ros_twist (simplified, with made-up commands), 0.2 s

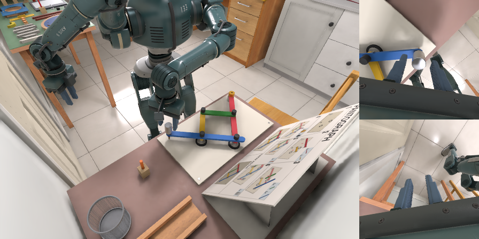R 210 -458 118, 1 0 -100, -82 57 -1, 26. L 462 -158 90, -1 0 -100, -75 -66 1, 47. Base. Camera 901 -306 634, -61 27 -75, 41 91 0

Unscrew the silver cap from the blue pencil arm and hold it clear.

right_twist: {linear: {x: 0.000, y: 0.000, z: 0.000}, angular: {x: 0.00, y: 0.00, z: 0.00}}
right_gripper: {position: 0.026}
left_twist: {linear: {x: 0.000, y: 0.000, z: -0.027}, angular: {x: 0.00, y: 0.00, z: -0.46}}
left_gripper: {position: 0.047}
cmd_vel: {linear: {x: 0.000, y: 0.000}, angular: {z: 0.00}}
